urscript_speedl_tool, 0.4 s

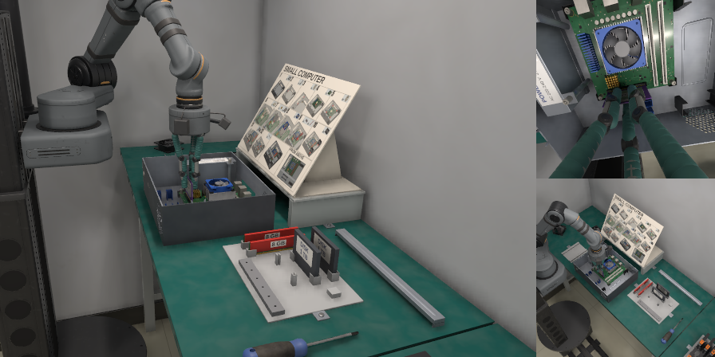R -181 425 1075, 0 100 -1, 78 -1 -62, 14. Base. Camera 491, 2 35 94, 100 -5 0

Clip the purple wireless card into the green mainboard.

speedl(in_tool([-0.001, 0.000, 0.008, 0.00, 0.00, 0.00]), a=5)
rq_move(238)
set_base([0.000, 0.000, 0.000])
